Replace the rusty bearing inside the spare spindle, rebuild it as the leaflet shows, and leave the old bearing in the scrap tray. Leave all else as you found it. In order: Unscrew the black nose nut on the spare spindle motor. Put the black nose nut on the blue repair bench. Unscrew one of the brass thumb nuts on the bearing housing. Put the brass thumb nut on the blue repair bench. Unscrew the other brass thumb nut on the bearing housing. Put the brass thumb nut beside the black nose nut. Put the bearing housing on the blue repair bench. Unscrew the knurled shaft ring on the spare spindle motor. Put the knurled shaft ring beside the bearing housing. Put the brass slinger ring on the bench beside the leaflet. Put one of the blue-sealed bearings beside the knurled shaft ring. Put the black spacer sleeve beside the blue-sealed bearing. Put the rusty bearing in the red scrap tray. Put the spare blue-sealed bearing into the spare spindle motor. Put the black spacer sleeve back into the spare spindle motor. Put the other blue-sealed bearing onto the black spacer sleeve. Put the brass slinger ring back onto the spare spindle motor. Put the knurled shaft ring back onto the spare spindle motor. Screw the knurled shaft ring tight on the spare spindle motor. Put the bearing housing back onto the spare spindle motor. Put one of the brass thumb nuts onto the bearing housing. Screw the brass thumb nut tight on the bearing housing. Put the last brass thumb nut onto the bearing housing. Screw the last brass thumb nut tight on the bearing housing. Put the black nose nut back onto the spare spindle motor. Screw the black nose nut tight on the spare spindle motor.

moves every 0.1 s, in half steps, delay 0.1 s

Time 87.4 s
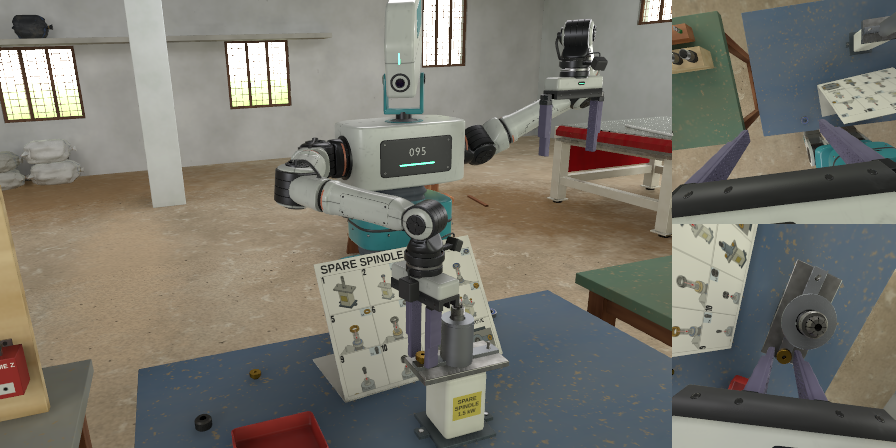C517 R538632466500600501535501406035e480558513 L639556567500600500406500466128e669523627

R500500500498618501500
R500498500499620498500
R500500500499620498500
R500500500500618500500
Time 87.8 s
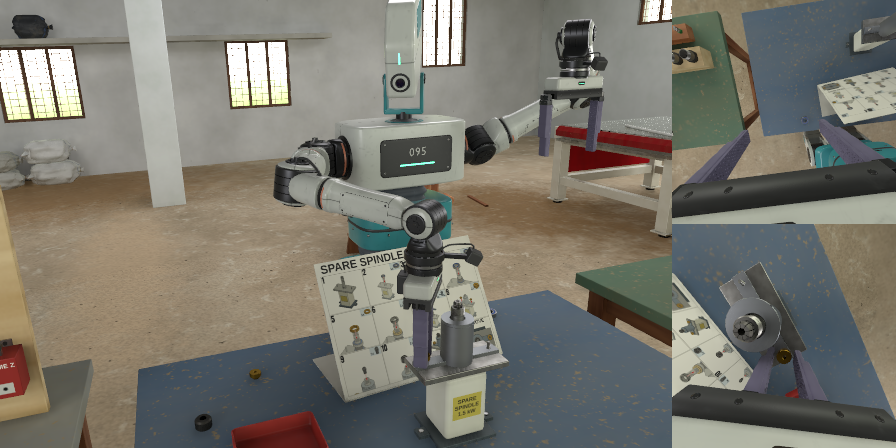C517 R538632466500600500448500415035e480557513 L639556567500600500406500466128e669523627

R500500500500618500500
R500500500500618500500
R500500500500618500500
R500500500500618500500e504492499
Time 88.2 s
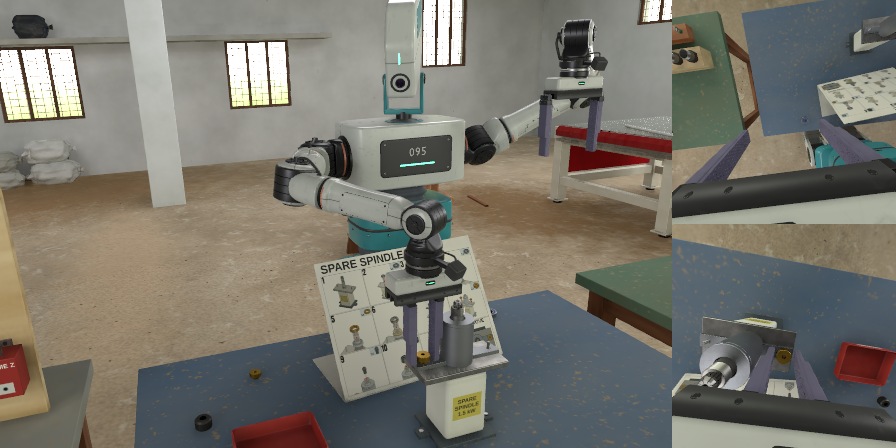C517 R538632466500600500401500487035e480557513 L639556567500600500406500466128e669523627

R500500500500618500500
R500500500500618500500
R500500500500618500500
R499500498500618500500
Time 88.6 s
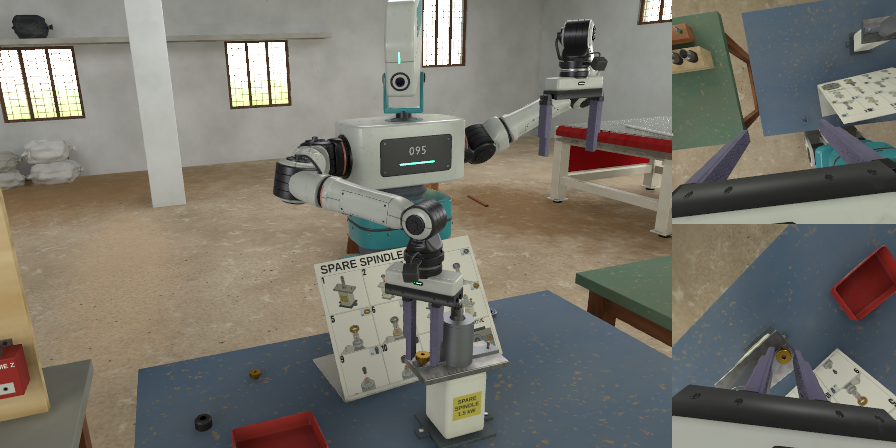C517 R538632466500600500428500569035e480556513 L639557567500600500406500466128e669523627

R500500500500618500500
R500500500500610500465
R500500500500570500500
hold
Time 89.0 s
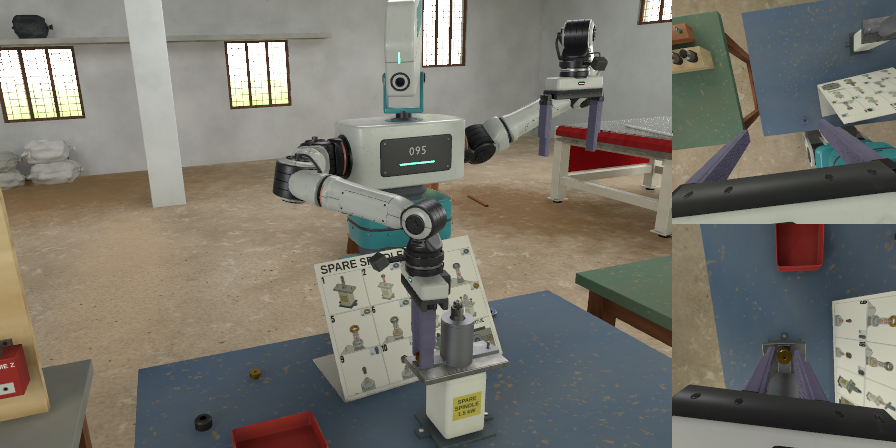C517 R538632466500600500494500600035e480555513 L639556567500600500406500466128e669523627

hold
hold
R500500500500500500500
R500500500500492500500e501490502
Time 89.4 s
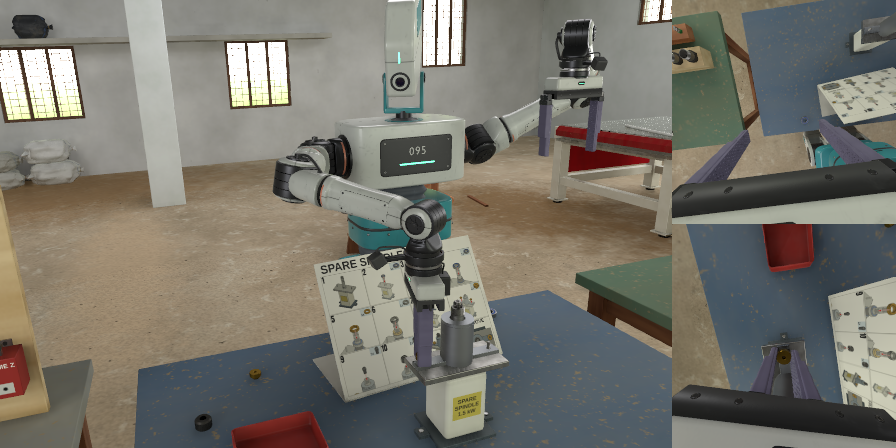C517 R538632466500600500495500600025e480555513 L639556567500600500406500466128e669523627

R500500500500450500500e504494499
R500500500501406502500
R500500500500386500500
R500500500500382500500
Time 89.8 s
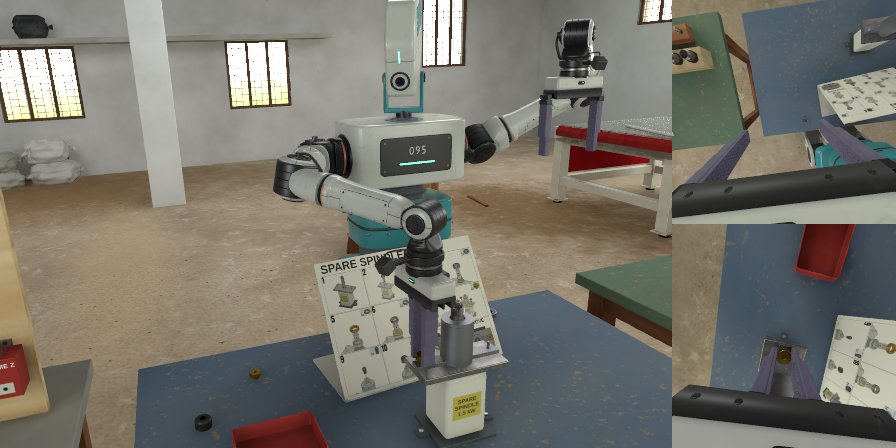C517 R538632466500600500441500580025e480555513 L639556567500600500406500466128e669523627

R500500500500382500500
R500500500500382500500
R500500500500382500500
R500500500500382500500
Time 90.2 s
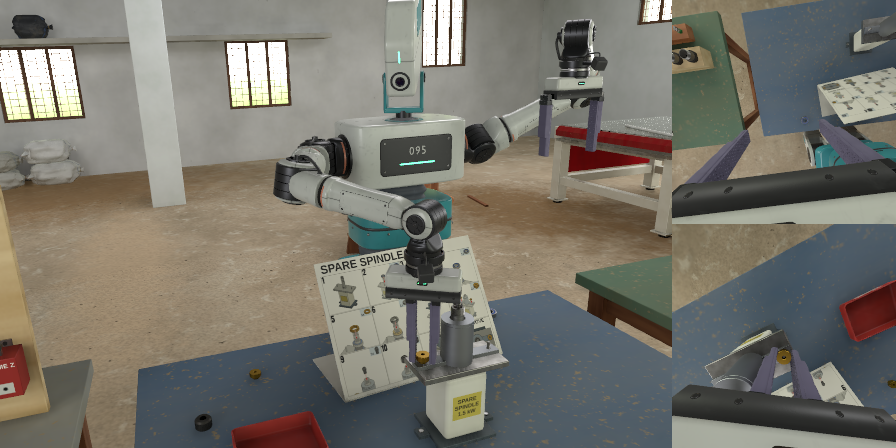C517 R538632466500600500400500504025e480556513 L639556567500600500406500466128e669523627

R498500501500380500500
R498500501500380500500
R498498501500382500500
R498498501500382500500
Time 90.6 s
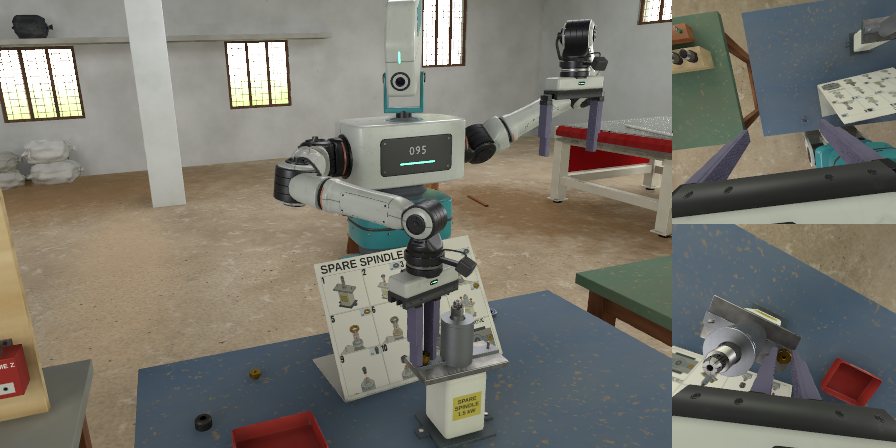C517 R538632466500600500435500424025e480557513 L639557567500600500406500466128e669523627

R498498501500382500500
R498498501500382500500
R498498501500382500500
R498498501500382500500
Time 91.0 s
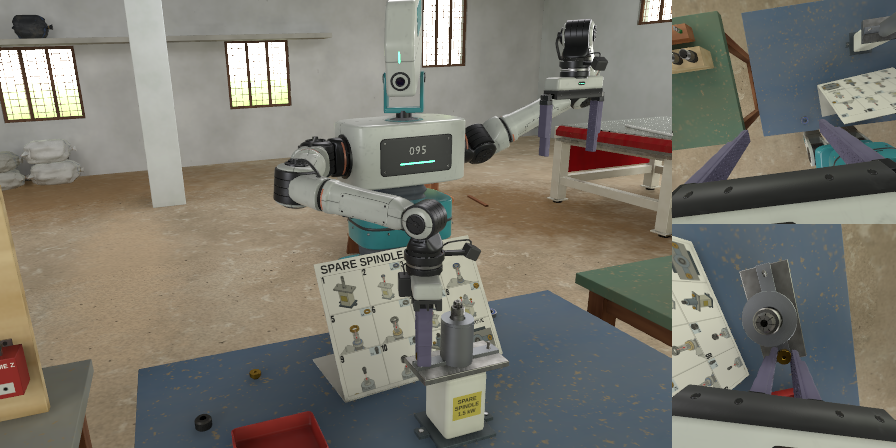C517 R538632466500600500518500402025e480558513 L639557567500600500406500466128e669523627

R498498501500382500500
R498498501500382500500
R497498499500380500500e502494499 Le498500501
R497498499500380500500
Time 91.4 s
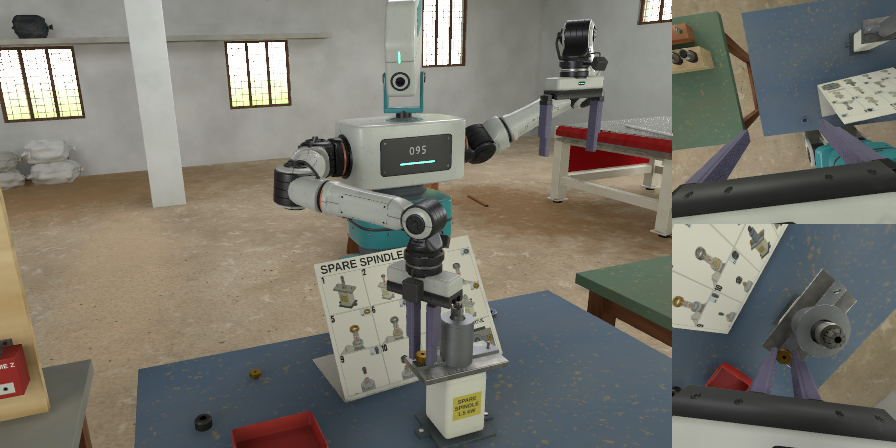C517 R538632466500600500588500453025e480558513 L639557567500600500406500466128e669523627

R497498499498382501500
R499498498498390501500
R499498498500432500500
R499498498500476500500
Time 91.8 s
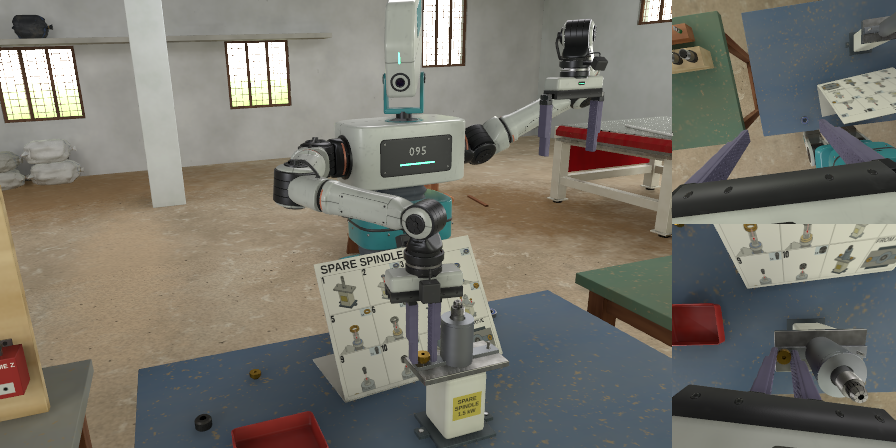C517 R538632466500600500597500525025e480558513 L639556567500600500406500466128e669523627

hold
hold
R499498498500502500510
hold
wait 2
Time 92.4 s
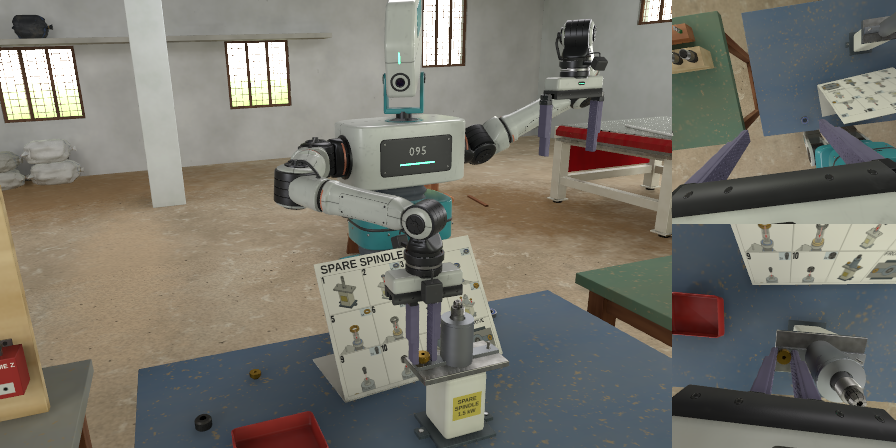C517 R538632466500600500596500526033e480558513 L639556567500600500406500466128e669523627

R501500502500508500500
R501500502500550500500
R500500500500594500500
R502500499500614500500
